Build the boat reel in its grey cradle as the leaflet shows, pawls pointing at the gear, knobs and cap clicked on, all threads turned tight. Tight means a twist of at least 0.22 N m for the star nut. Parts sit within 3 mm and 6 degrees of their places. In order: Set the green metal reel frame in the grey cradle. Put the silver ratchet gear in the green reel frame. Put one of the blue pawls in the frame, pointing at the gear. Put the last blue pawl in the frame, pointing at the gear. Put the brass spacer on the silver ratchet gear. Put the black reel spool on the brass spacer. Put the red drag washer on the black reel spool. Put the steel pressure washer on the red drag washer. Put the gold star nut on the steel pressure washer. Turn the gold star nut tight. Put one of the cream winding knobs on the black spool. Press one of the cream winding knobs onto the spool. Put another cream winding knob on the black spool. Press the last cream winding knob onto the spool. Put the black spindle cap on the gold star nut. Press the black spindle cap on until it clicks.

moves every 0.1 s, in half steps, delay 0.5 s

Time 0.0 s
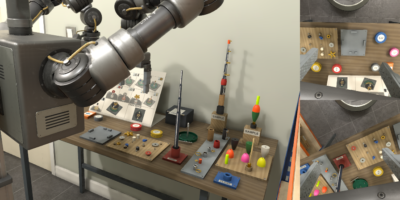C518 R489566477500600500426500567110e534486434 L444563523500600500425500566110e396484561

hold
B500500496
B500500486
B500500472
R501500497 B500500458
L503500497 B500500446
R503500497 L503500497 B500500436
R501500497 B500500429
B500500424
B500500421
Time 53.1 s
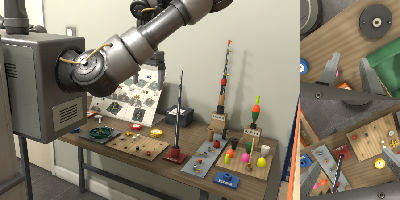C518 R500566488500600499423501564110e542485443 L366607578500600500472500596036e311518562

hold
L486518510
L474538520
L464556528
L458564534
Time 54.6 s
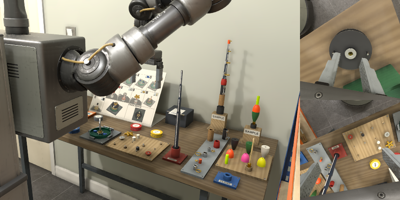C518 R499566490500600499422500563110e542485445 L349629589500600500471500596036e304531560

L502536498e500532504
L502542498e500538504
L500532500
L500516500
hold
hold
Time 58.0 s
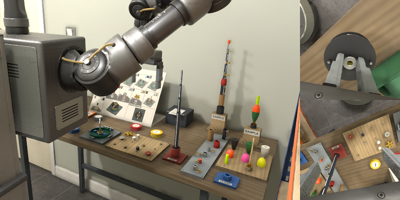C518 R500566490500600499422500563110e542485445 L366619575500600501493499600023e312526564

L542474462498518500500e554454498
L522486478
hold
hold
hold
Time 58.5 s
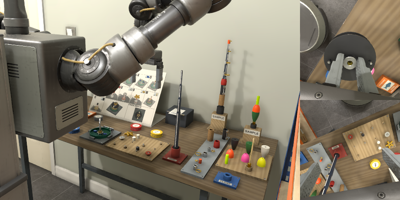C518 R500566490500600499422500563110e542484445 L385608558500600500521500598023e331515567

hold
hold
B500500497
L500500500500502500500 B500500486
B500500470
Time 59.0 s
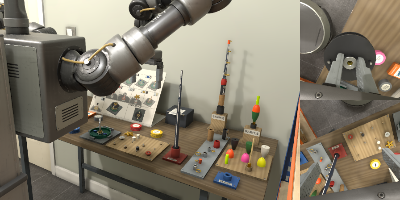C518 R499566490500600499422500563110e542485445 L388606555500600500524500597023e334512567

R502500498 B500500454
L506498498 B500500442
R504500496 B500500432
R501500496 L502498500 B500500426
L500498500 B500500424
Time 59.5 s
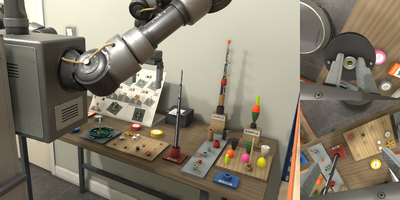C518 R501566486500600499425501566110e542485439 L392607555500600499529501596023e339513570

B500500427
B500500432
B500500441
B500500453
B500500468
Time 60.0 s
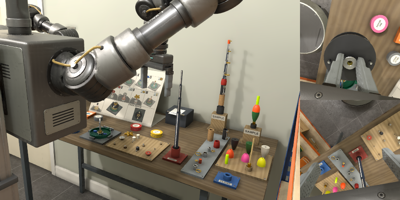C518 R510566463500600499440500580110e539485405 L419606555500600500548501588023e373513581

R497498504 L496500502 B500500484
hold
R498500505 L495500503
R499500503
L500498500
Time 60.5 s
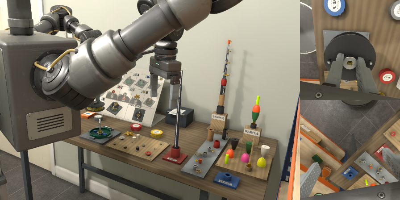C518 R514566438500600500460500591110e531485379 L445606548499600500566501575023e402513583

hold
hold
hold
L500486500
L501478497
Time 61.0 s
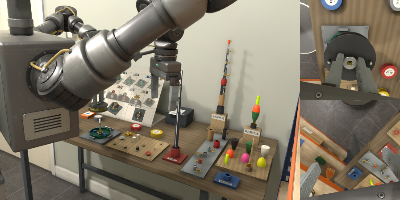C518 R513566438500600499460500592110e530485379 L445607548500600500567501574023e402513584

L506492481
L512514467499498498500
L516528462
L513528468499498498500
L506516481
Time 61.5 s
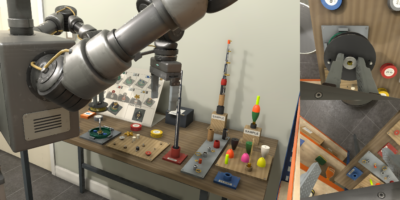C518 R513566438500600499460500592110e530485379 L445605548500600500567500574023e402511583

L501504493
hold
hold
L500520500500498500500
L500538500500496500500
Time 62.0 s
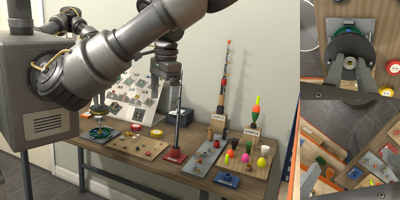C518 R514566438500600499460500592110e530485379 L448609540501600499566500575023e410514581

L500540500
L500530500
L500530500
L497534499e508522502
L500544500e513530500
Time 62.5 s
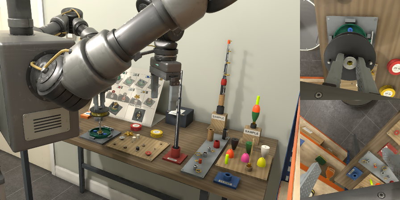C518 R513566438500600500460500592110e530485379 L448613540501600499565500576023e411518582

L500552500
L500550500
L500540500
L500524500
hold
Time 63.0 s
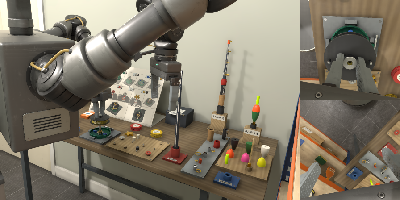C518 R513566438500600500460500592110e530485379 L448621540501600499565500576023e414525583

hold
hold
L500500500500498500510
L500500500500498500509
L500500500500500500500
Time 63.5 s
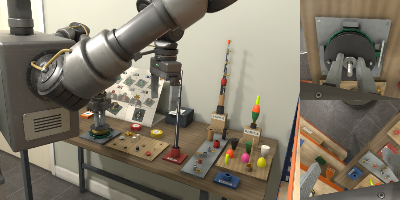C518 R513566438500600500460500592110e530485379 L448631540501600499565500576023e416532583

hold
hold
hold
L498486501
L500472500
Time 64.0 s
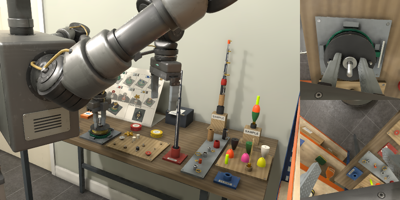C518 R513566438500600499460500592110e530485379 L448631540501600499564500576032e416532583

L500458500
L503452496
L517448484500498500500
L538454469500496500503e536456474
L559476453500492500500e566472458
L574502443501490502500
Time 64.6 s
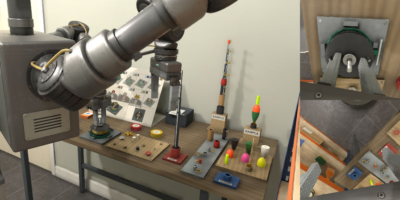C518 R513566438500600499460500592110e530485379 L448626540501600499564500577032e415528583

L580518437501490502500
L580522437500490500500
L580520437499490498500
L580520437500490500500
L580518437500490500500e570518431
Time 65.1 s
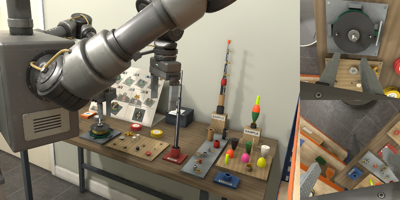C518 R513566438500600499460500592110e530485379 L459618531501600500560500580035e426521575

L580520437500490500500e565518430
L580520437500490500500e559520428
L578520438500490500500e556522423
L578518438499490498500
L576518442501490497500
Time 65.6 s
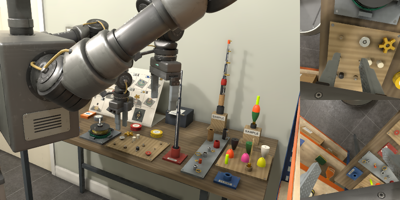C518 R513566438500600499460500592110e530485379 L481624514500600500552500585035e447527558

L561514452502492499500
L543512466500494500500
L523504483
hold
hold
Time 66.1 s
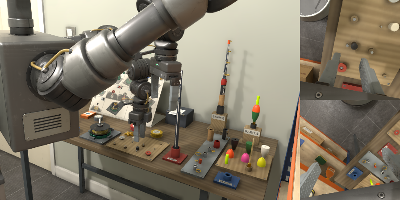C518 R513566438500600499460500592110e530485379 L501629498500600500544500590035e461533538

hold
L500500500
hold
L500502500
hold
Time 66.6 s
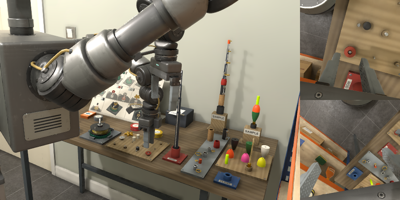C518 R513566438500600499460500592110e530485379 L505630495499600500543500590035e464535531

hold
hold
L499522498
L497544499
L497548499
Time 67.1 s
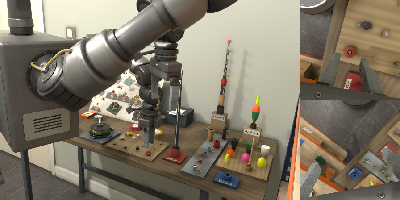C518 R513566438500600499460500592110e530485379 L505630495500600500543500590035e464535531

L501536502
L500518500
hold
hold
L500500500
L501500502502500499465
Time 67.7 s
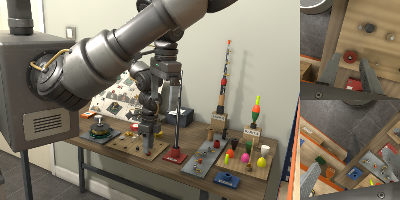C518 R513566438500600499460500592110e530485379 L505639495499600500543500590035e464541530

hold
hold
hold
hold
hold
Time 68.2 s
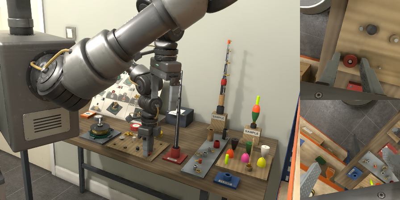C518 R513566438500600499460500592110e530485379 L505639494500600500543500590035e464542530

L500486500
L495472503e498472508
L475458518
L453454536
L435458553
L425466560
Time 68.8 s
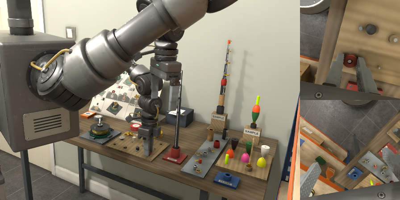C518 R513566438500600499460500592110e530485379 L505639495500600501543500590023e464541530

L421470560e446468583
L421472560e445468575
L421472560e441470572
L422472562e435470570
L423472564
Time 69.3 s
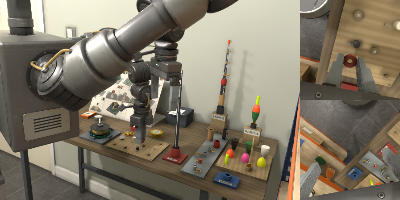C518 R513566438500600499460500592110e530485379 L491628506501600501543499590023e457532545

L420472563
L422470562
L421470560
L423472559
L426474557
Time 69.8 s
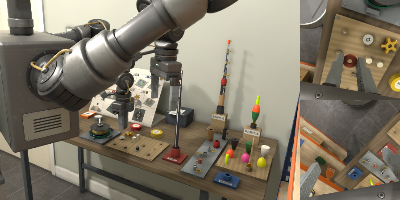C518 R513566438500600499460500592110e530485379 L471620521501600501543499590023e441525564

L441478547e427480534
L459484533e448482521
L479492516
hold
hold
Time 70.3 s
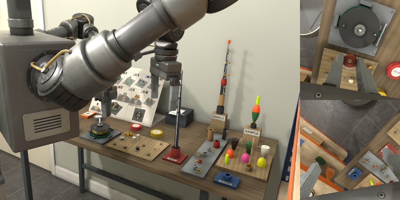C518 R513566438500600500460500592110e530485379 L454614535500600500543499590023e419519579

hold
L501524502
L501548502
L500554500
L503544501
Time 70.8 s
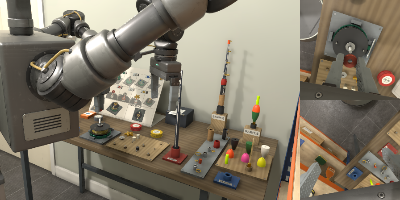C518 R513566438500600499460500592110e530485379 L448612540500600501543500590023e412517581

L500538500
L499534498
L499534498499498498500
L500530500
L500518500
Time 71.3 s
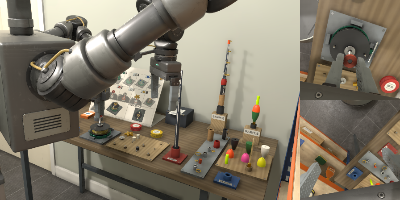C518 R513566438500600499460500592110e530485379 L448622540500600501543500590023e415525582

L500508500
hold
hold
L500500500500500500510
L500500500500500500509
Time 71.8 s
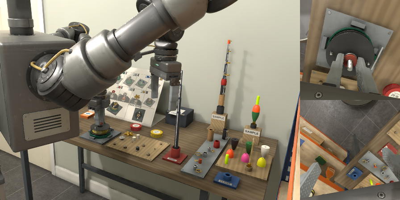C518 R513566438500600499460500592110e530485379 L448629540500600500542500591023e415532583

hold
hold
hold
hold
hold
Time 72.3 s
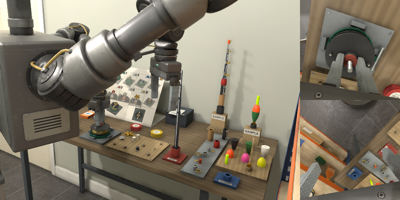C518 R513566438500600499460500592110e530485379 L448629540500600500542500591033e416532583

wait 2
L500472500
L504448498e495452496
L521450489
L544474477500500500503
L565508470
L578536468
L579552465
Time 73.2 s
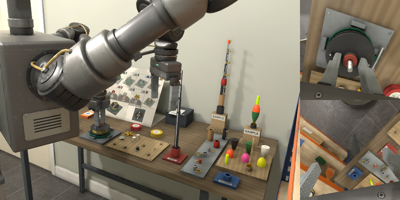C518 R513566438500600499460500592110e530485379 L448625540501600500542499591032e415527583

L575550467
L564542471500500500500e559530457
L550534478
L527532488
L509532495
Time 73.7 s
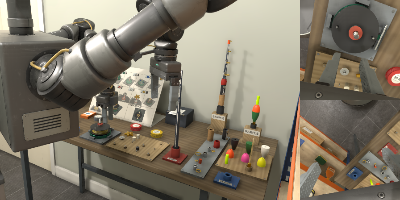C518 R514566438500600499460500592110e530484379 L464627533500600500542500591035e430530574

L498530501
L499522503
L500512500
hold
hold
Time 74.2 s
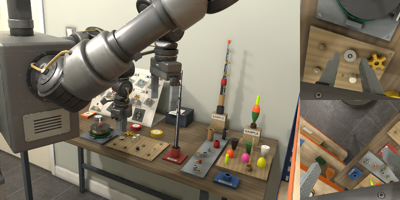C518 R514566438500600500460500592110e530485379 L475636528500600500542500591035e440537567

hold
L498500501500500500465
hold
L500500500
hold
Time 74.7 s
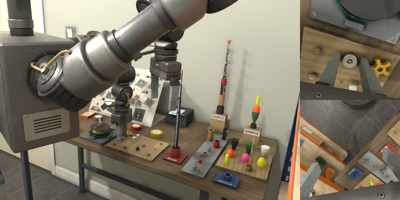C518 R513566438500600499460500592110e530485379 L475639528500600500542500591035e440540567

hold
hold
hold
hold
L500486500
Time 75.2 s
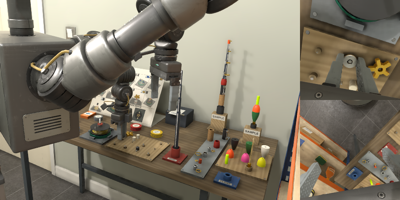C518 R513566438500600499460500592110e530485379 L475639528500600500542500591023e440540567

L496470502
L478448509
L454436520
L435432530e440442541
L423434534e429442542
L419436536e422446541
L421440535e419450536
L435448530
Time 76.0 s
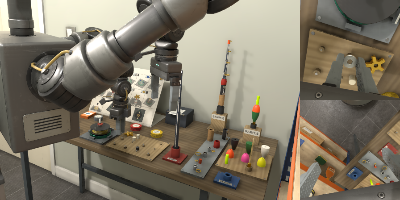C518 R514566438500600500460500592110e530485379 L471630530500600500542499591023e435533571

L449460523
L471478513
hold
L500500500
hold
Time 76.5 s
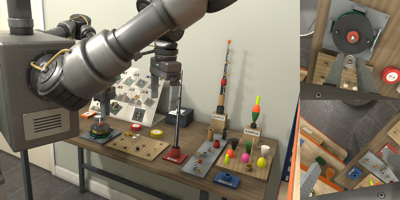C518 R513566438500600500460500592110e530485379 L452614539501600500542499591023e416519580

L500504500
L500524500
L500546500499500498500
L500550500
L500542500
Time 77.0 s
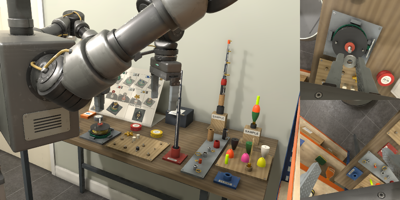C518 R514566438500600499460500592110e530485379 L448611540500600500542500591023e412517582

L500534500
L500530500
L500530500
L500528500
L500518500
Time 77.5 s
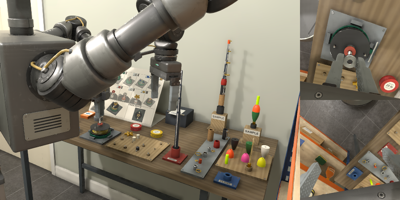C518 R513566438500600499460500592110e530485379 L448622540500600500542500591023e413525583

L500506500
hold
hold
L500500500500500500510
L500500500500500500509
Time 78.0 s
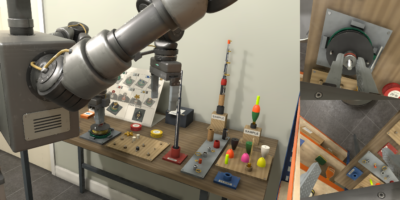C518 R513566438500600499460500592110e530485379 L448628540501600500542500591023e415531583

hold
hold
hold
hold
hold
hold
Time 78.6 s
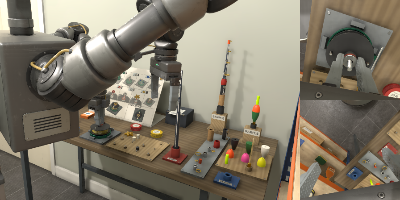C518 R513566438500600499460500592110e530485379 L448628540501600500542500591031e415531583

L500474500
L504452500500502500500
L530456500500512500500e513458486
L559482500500520500518
L584514501500526500500
L596542501501530502500
L600556501501532502500
L596556501502532499500
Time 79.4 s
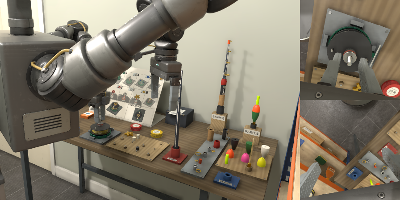C518 R513566438500600499460500592110e530485379 L450621540501600500545500589032e415526582

L582546502501528497500
L564538502501522497500
L537536501502512499500e531518477
L513536500
L501530502
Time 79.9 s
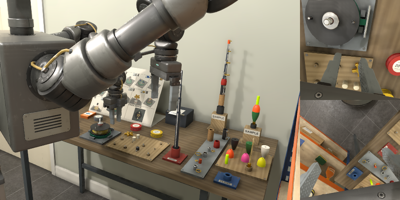C518 R514566438500600499460500592110e530485379 L471629540499600500564501576033e431532573

L498522501
L498512501
hold
hold
hold
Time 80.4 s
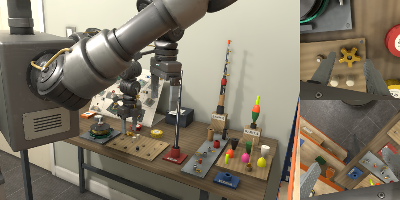C518 R513566438500600499460500592110e530484379 L482639540500600500574500567050e438538568

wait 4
L498498501500500500460
L498498501500500500460
L500500500500500500460
L500500500500500500460
hold
hold
